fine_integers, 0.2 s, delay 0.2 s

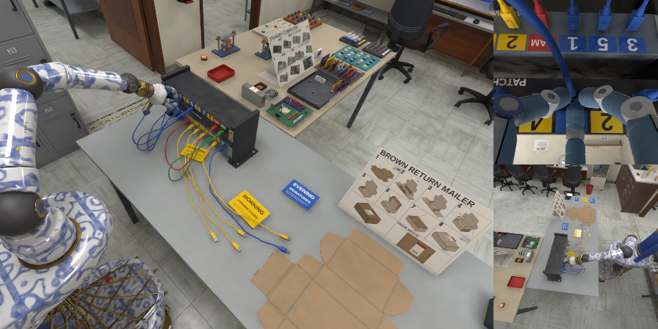R 718 276 188, 73 1 -68, 32 87 36, 7, tips 0 -14 145, 11 6 146, -8 4 145. Base. Camera 167 -582 944, 52 38 -77, 67 -74 8
71750,27600,18776,5805,22581,2641,732,0,-1409,14524,1051,592,14570,-789,396,14545,0,0,0

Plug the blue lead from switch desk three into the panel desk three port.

66889,27680,20948,6748,22380,2240,2221,0,-1938,14690,1618,944,14677,-1596,942,14637,-20,0,9
